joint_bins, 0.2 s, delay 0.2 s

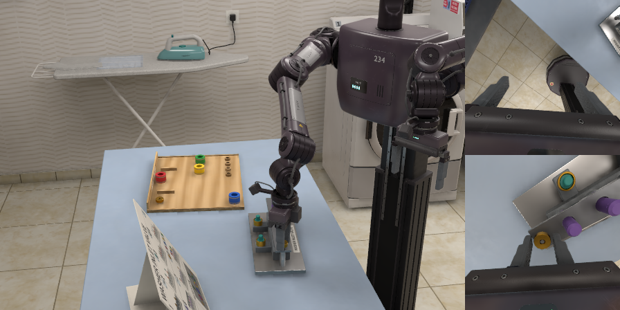R joints 89 -17 -127 41 -63 26 41, 562 64 949, 0 0 -100, -92 -40 0, 34. L joints -11 130 16 119 -70 34 135, 401 346 1197, 0 0 -100, 0 -100 0, 110. Torso joints 851. Base. Camera 1603 1032 1861, -60 -68 -42, -74 67 -2

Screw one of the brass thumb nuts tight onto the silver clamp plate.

129 127 124 129 131 132 49 78 128 128 128 128 128 128 128 255 128 128 128 128
